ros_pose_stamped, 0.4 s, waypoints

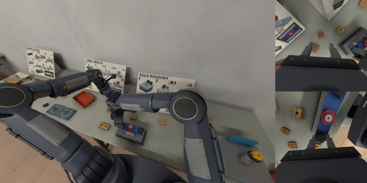R 307 219 120, 0 0 -100, -92 -39 0, 33. L 456 336 178, 24 -25 -94, -72 -70 0, 58. Base. Camera 50 27 710, 67 21 -71, 30 -95 0
right_pose: {position: {x: 0.3065, y: 0.2187, z: 0.1199}, orientation: {x: 0.834, y: -0.552, z: 0.001, w: 0.002}}
right_gripper: {position: 0.0330}
left_pose: {position: {x: 0.4562, y: 0.3360, z: 0.1780}, orientation: {x: 0.907, y: -0.382, z: 0.161, w: 0.068}}
left_gripper: {position: 0.0578}
base: {forward: 0.0000, left: 0.0000, turn_left: 0.000}

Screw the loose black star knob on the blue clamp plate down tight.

right_pose: {position: {x: 0.3069, y: 0.2187, z: 0.1203}, orientation: {x: 0.834, y: -0.552, z: 0.001, w: 0.003}}
right_gripper: {position: 0.0440}
left_pose: {position: {x: 0.4563, y: 0.3358, z: 0.1780}, orientation: {x: 0.907, y: -0.383, z: 0.161, w: 0.067}}
base: {forward: 0.0001, left: -0.0001, turn_left: 0.000}
